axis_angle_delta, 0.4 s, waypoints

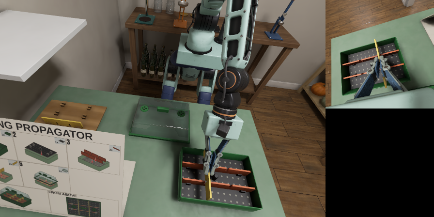R 653 63 96, 52 2 -85, 4 -100 1, 4. Base. Camera 858 -90 584, -65 -5 -76, -16 98 7

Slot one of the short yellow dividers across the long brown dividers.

position: 0.0 0.0 -1.5; rotation: -0.36 -0.88 0.32 0.1; gripper: 0.0
base: 0.0 0.0 0.0
